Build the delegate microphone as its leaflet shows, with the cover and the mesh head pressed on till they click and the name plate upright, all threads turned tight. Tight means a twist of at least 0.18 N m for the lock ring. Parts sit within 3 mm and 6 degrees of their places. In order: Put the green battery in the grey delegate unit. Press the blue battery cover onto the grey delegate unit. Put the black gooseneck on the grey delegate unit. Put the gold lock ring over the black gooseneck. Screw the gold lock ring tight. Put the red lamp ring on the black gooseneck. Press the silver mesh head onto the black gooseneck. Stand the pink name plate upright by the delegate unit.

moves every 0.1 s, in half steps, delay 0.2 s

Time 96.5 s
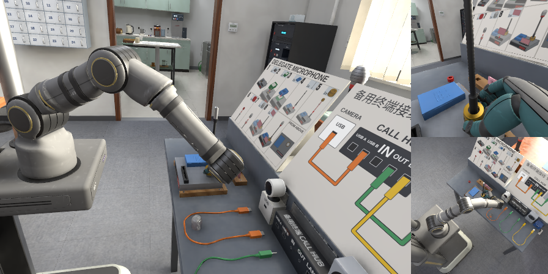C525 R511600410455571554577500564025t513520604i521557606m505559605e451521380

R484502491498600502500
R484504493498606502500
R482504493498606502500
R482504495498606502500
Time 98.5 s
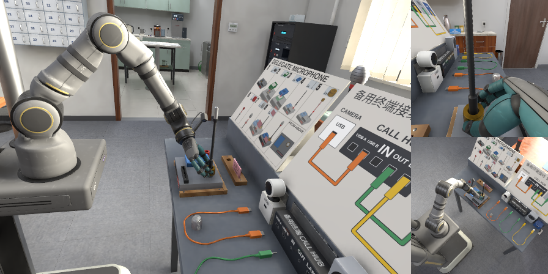C525 R509600411567571478470500405025t513519605i521557606m505558605e442513417

R506500508500592500500
R506500506500576500500
R504500504500554498500
hold
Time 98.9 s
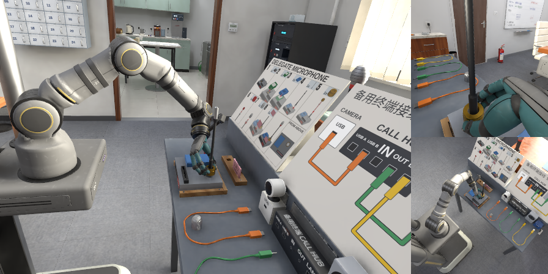C525 R510601411547571448426499432025t514519605i521557606m505558605e451528421

hold
hold
hold
hold
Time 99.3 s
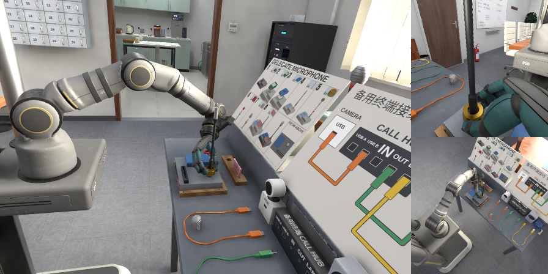C525 R510601412538571440415500447025t514519605i521557606m505558605e454533421

R500498500500498500500t501511497i499493498m500495498
R500498500500496500500t500504499i499497499m500498499
R500498500500490500500t500499500i500501500m500501500
R498498498502482500500t500499500i500501500m500501500
R496500498502464500500t500498500i500502500m500502500
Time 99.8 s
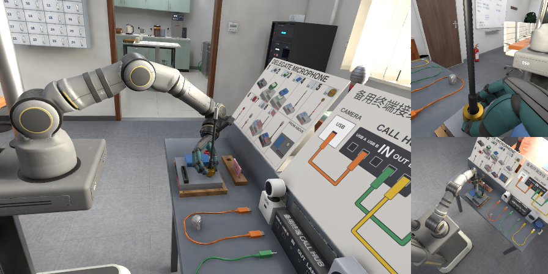C525 R510601412538571440416500445027t514518605i521558606m505559605e454532421

R492500496502444500500t500498500i500502500m500502500e460432500
R490500494500418502500t500495500i500506500m500505500
R488500493500396502500t499494500i499508499m500506500
R487500489502380502500t499496500i499506499
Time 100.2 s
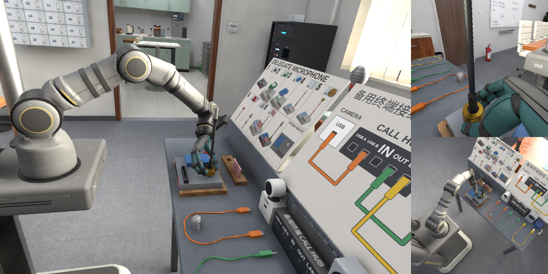C525 R509601412551571452431500427033t514516605i521561606m505562605e449524421

R487502487502372504500t499499500i499502500
R487504487502368504500
R487506487502368506500
R487506487502376504500
